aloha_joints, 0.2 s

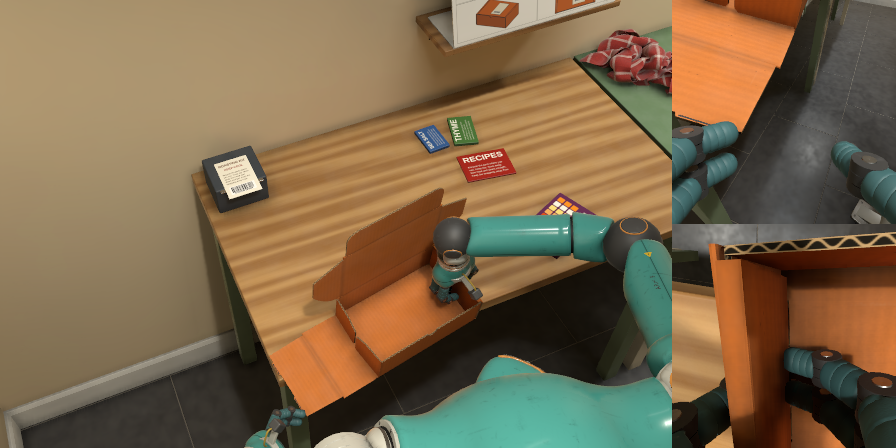R joints 87 30 -81 85 69 -84 -40, 507 -48 32, 18 -15 -97, -40 89 -21, 4, tips 0 -14 145, 12 7 146, -12 6 145. L joints -28 43 8 119 102 -48 13, 263 278 -12, 50 -71 -49, -81 -58 1, 59, tips 0 39 146, 12 -37 145, -12 -38 146. Torso joints 472. Base. Camera -387 298 1364, 64 -8 -77, -14 -99 -2
[-0.485, 0.743, 0.132, 2.083, 1.783, -0.846, 0.221, 0.47, 0.000, 0.039, 0.146, 0.012, -0.037, 0.145, -0.012, -0.038, 0.146, 1.516, 0.532, -1.410, 1.486, 1.196, -1.461, -0.690, 0.03, 0.000, -0.014, 0.145, 0.012, 0.007, 0.146, -0.012, 0.006, 0.145, 0.472, 0.000, 0.000, 0.000]

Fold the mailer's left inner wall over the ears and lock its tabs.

[-0.408, 0.750, 0.057, 2.091, 1.702, -0.811, 0.313, 0.48, 0.000, 0.039, 0.146, 0.012, -0.038, 0.147, -0.012, -0.038, 0.147, 1.513, 0.521, -1.413, 1.476, 1.200, -1.455, -0.695, 0.00, 0.000, 0.012, 0.131, 0.012, -0.008, 0.139, -0.012, -0.007, 0.139, 0.471, 0.000, 0.000, 0.000]
